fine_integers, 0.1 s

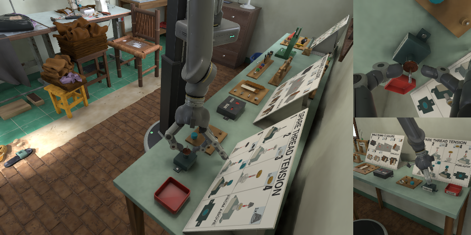R 494 -414 63, 22 -19 -96, 65 76 0, 31, tips 0 -28 158, 30 116 165, 0 26 160, -30 125 157. Camera 825 -748 603, -59 48 -65, 58 81 8
49409,-41358,6259,9987,26887,-1447,3063,0,-2793,15802,3034,11561,16468,0,2600,16006,-3034,12471,15663

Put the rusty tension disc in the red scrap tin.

49422,-41367,6140,9985,26888,-1450,2500,0,-2293,15803,3034,12461,15668,0,2200,16006,-3034,12476,15657
